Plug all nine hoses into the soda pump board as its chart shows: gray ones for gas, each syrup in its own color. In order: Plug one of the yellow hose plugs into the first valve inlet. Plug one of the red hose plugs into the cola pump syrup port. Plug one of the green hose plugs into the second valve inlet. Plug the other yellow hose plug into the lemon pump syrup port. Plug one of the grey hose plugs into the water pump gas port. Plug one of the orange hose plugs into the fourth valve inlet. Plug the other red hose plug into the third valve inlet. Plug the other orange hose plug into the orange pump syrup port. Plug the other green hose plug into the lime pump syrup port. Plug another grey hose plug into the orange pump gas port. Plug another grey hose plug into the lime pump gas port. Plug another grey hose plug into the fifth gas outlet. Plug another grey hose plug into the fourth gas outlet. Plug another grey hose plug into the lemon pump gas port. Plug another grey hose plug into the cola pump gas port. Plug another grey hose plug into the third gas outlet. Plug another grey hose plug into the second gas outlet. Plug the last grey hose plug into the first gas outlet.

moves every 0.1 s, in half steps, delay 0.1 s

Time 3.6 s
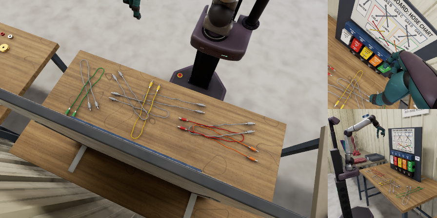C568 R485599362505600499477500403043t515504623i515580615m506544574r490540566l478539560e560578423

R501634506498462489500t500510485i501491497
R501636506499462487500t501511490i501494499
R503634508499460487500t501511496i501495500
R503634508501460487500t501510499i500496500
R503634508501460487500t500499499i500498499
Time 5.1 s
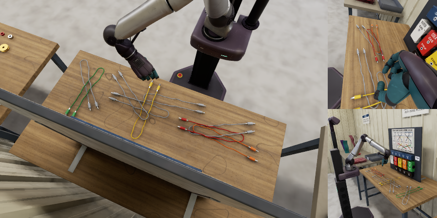C568 R486691366526594522564500424010t517529605i518563607m506543573r490540564l478539558e528596391

R503634508507460493500e445586442
R504634507507460493500e451592441
R504632507508462495500e457598442
R504624507508464495500
R504612507510466496500
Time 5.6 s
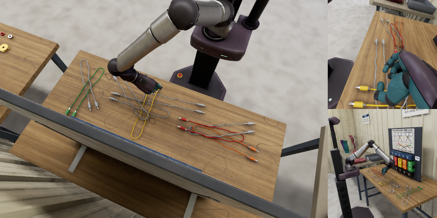C568 R487721368523591535585500447013t517527606i517566608m506543574r490540566l478539560e515616378

R503592505508472497500
R505572504506478499500
R504544502
R501520502500494500500
hold
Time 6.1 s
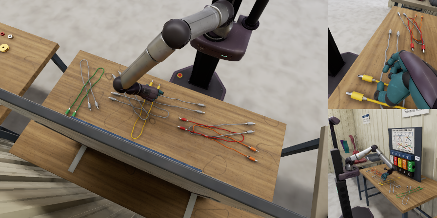C568 R487738369518588544593500462013t517527606i517566608m506543574r490540566l478539560e510632371

hold
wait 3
R502496503
hold
hold
hold
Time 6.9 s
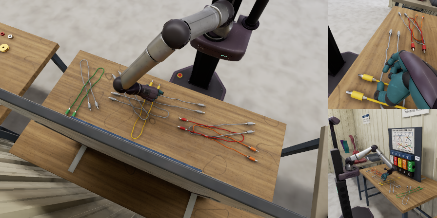C568 R487738369517588543593500463013t517527606i517566608m506543574r490540566l478539560e510632371

R511512514500502500500
R520526525e503508493
R527538535503504501500
R525540536501504502500
R517540527
